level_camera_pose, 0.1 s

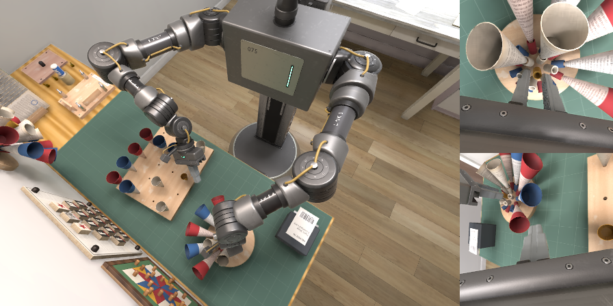R -176 760 230, 20 73 -66, -86 45 24, 0. L -60 828 23, -9 100 -5, -37 1 93, 21. Base. Camera 925, -6 91 40, 100 7 0
R456690307520573434414545524000 L485707256491600495463501593021 B500500500

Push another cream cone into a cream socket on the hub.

R448687308515583447410534527000 L485707256491600497482501598021
